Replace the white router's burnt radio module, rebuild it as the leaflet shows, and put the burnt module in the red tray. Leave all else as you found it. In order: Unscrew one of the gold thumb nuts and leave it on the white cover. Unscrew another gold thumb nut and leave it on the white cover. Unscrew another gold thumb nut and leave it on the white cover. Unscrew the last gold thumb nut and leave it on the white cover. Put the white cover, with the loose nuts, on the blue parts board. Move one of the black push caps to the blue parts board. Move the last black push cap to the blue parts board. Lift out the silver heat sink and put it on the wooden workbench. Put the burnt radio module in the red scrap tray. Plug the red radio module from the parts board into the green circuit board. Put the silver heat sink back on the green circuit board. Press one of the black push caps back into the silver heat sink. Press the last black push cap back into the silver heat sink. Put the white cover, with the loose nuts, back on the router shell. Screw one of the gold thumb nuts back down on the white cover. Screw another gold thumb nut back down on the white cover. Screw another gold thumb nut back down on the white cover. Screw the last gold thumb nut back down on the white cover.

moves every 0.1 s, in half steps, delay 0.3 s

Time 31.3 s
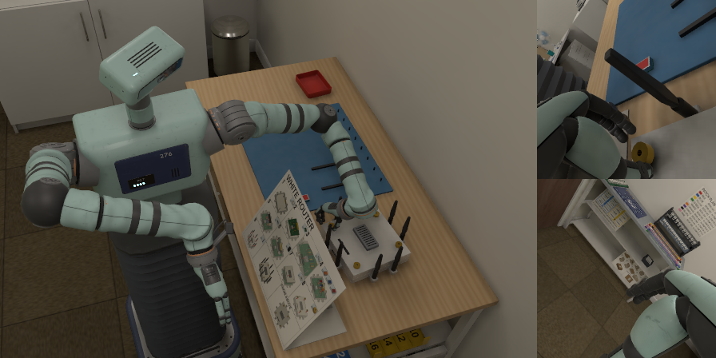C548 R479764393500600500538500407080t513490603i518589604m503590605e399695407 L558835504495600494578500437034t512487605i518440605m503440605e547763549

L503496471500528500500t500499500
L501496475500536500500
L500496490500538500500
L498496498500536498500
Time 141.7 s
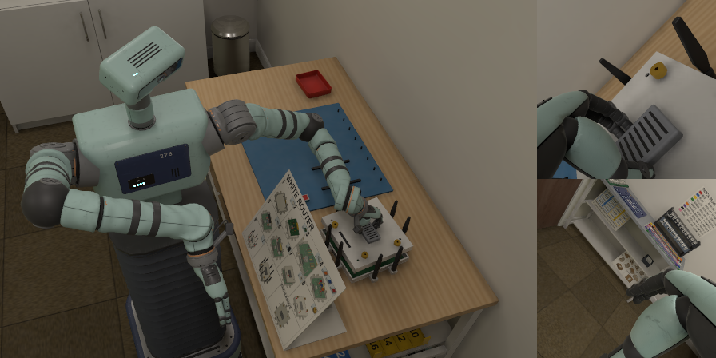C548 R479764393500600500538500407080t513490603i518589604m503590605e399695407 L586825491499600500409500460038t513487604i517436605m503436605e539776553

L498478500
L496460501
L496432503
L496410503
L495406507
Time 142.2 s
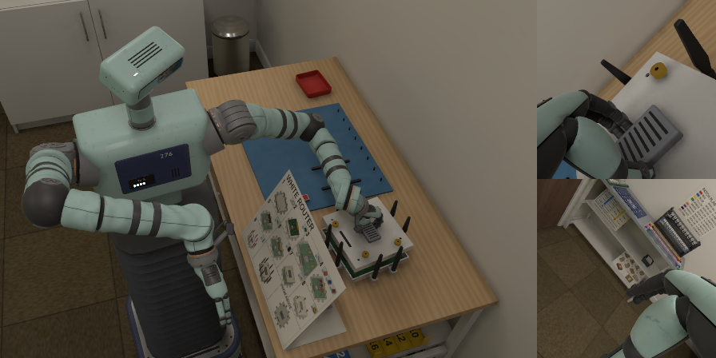C548 R479764393500600500538500407080t513490603i518589604m503590605e399695407 L586822491499600500409500459038t513487604i517436605m503436605e540775553

L493416518
L486446543500500500500
L479474571
L473490593500500500500
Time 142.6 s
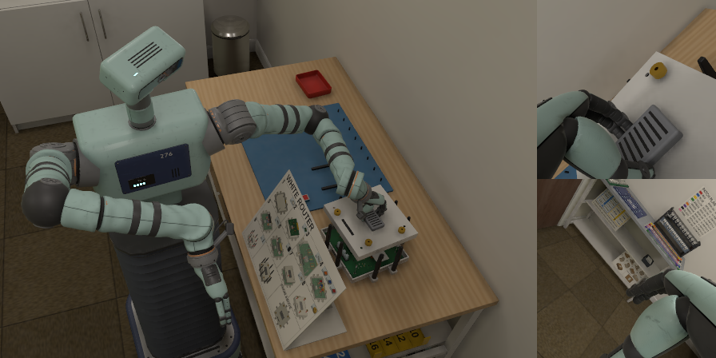C548 R479764393500600500538500407080t513490603i518589604m503590605e399695407 L585805492500600500409500460038t513487604i517436605m503436605e542766556

L470494601
L469496604
L469496604
L471496603500500500500
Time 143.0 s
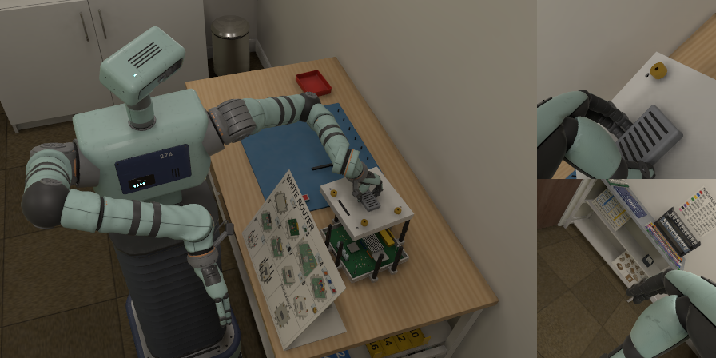C548 R479764393500600500538500407080t513490603i518589604m503590605e399695407 L581801508500600499408499460038t513487604i517436605m503436605e529767571

L471496603
L471496603e393530528
L471498603e392548510
L468504602500500498500e397554491
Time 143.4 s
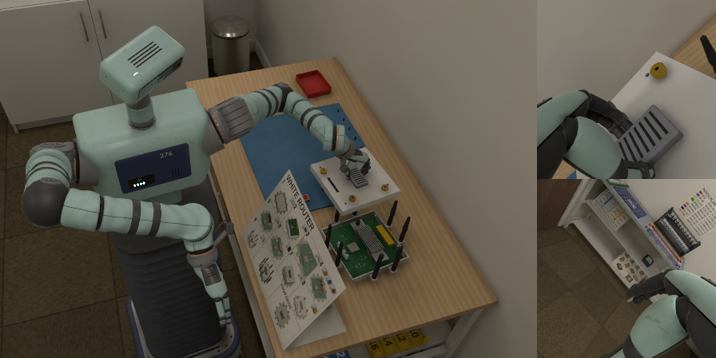C548 R479764393500600500538500407080t513490603i518589604m503590605e399695407 L574800534500600499408499460038t513487604i517436605m503436605e507770583

L470510599t502466489e404542488
L469518597e416540477
L471526597e427532477
L471532597e436514486
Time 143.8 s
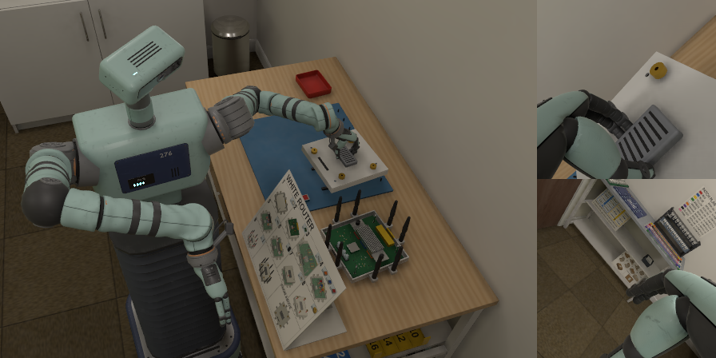C548 R479764393500600500538500407080t513490603i518589604m503590605e399695407 L569801553500600498408500460038t513487604i517436605m503436605e484780583

L471532595500500500500e444500492
L471530595e452496495
L471530595e462496495
L471530595
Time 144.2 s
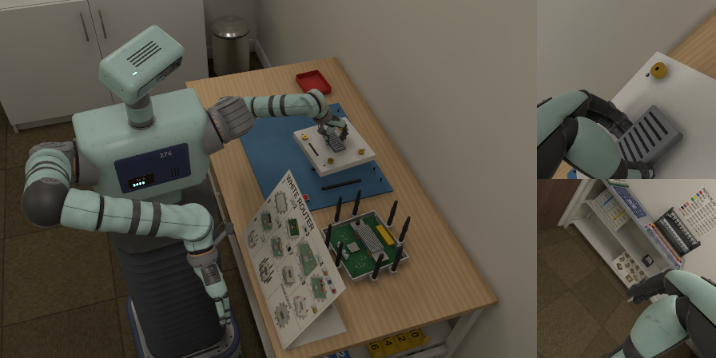C548 R479764393500600500538500407080t513490603i518589604m503590605e399695407 L563808575500600498408499460038t512487604i517436605m503436605e469784580

L471528595
L473530593
L474530590
L478536575500500500500
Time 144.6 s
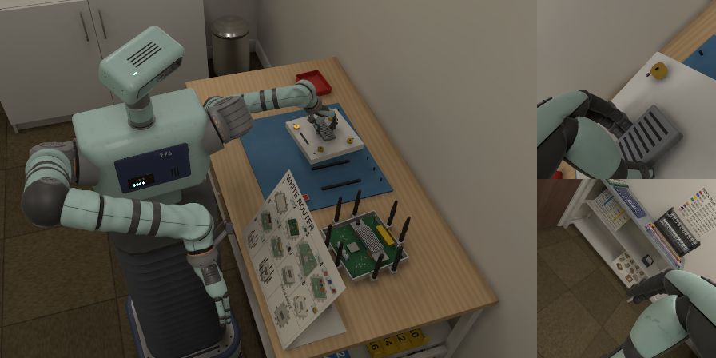C548 R479764394500600500538500407080t513490603i518589604m503590605e399695407 L557816596500600498408499461038t512487604i517436605m503436605e462782579

L484546554e511516492
L491560526
L497568505
L501556496
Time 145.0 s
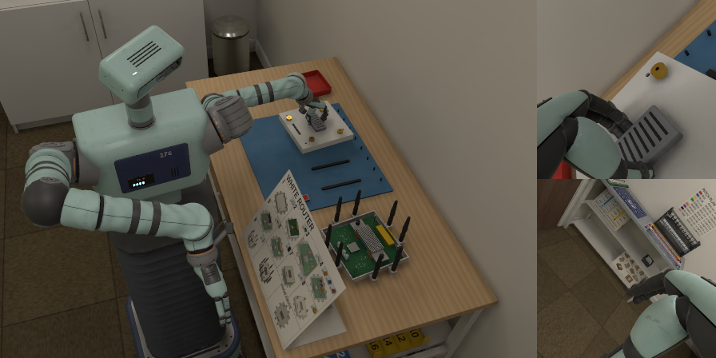C548 R479764394500600500538500407080t513490603i518589604m503590605e399695407 L552825615500600498408499461038t512487604i517436605m503436605e463783579

L501536496
L501514496
L499500496
hold
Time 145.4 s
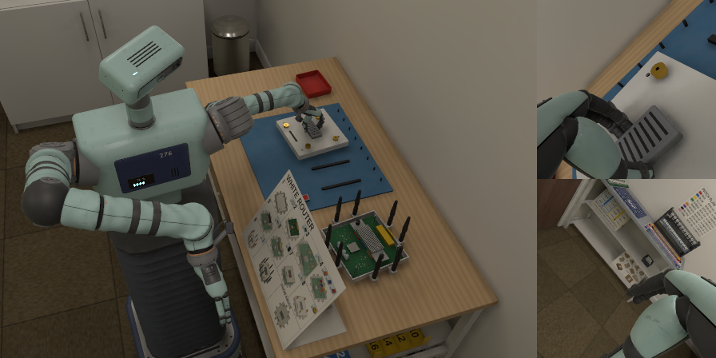C548 R479764394500600500538500407080t513490603i518589604m503590605e399695407 L551839617500600498408499461038t512487604i517436605m503436605e465788576

hold
L500500498t502474493i500517496m501510497
Lt500491499i500506499m500503499
Lt500501500i500499500m500499500
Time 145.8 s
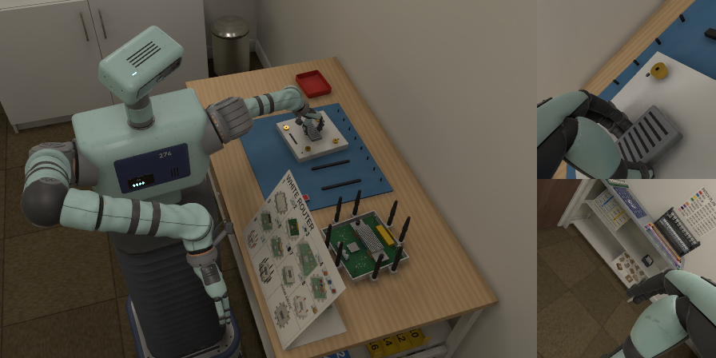C548 R479764394500600500538500407080t513490603i518589604m503590605e399695407 L551840617500600498408499461038t512487604i517437605m503436605e465788576

Lt500501500i500499500m500499500
Lt500501500i500498500m500498500
Lt500501500i500498500m500498500
Lt501506499i500494500m500494500
Lt501509499i500491500m500489500
Lt501506500i500494500
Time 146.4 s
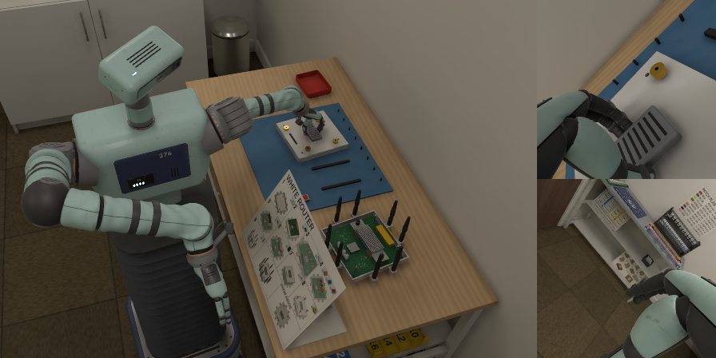C548 R479764394500600500538500407080t513490603i518589604m503590605e399695407 L551840617500600498408499461043t512490605i517434605m503434605e465788576

Lt500501500i500498500m501493500
Lm501498500
Lt500498500m501500500
Lm500501500
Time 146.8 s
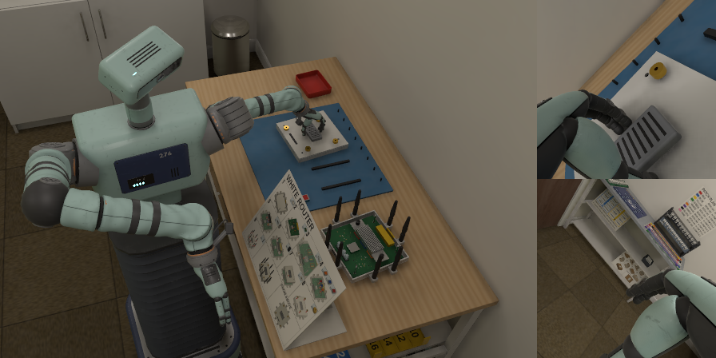C548 R479764393500600500538500407080t513490603i518589604m503590605e399695407 L551840617500600498408499461059t513497604i517427605m503424605e465788576

Lm500502500
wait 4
L500498498
hold
hold
hold
L498486500
L498474500m500500501
L498468498m500501500
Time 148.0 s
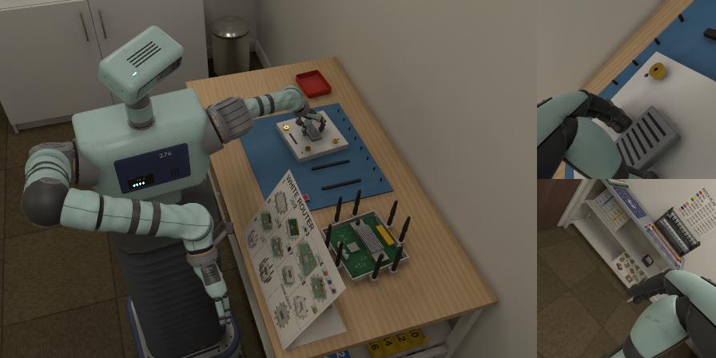C548 R479764393500600500538500407080t513490603i518589604m503590605e399695407 L551840617500600498408499461056t512495604i517427605m504425605e465788576

L498470498m500502500
L498480500
L500490500
hold
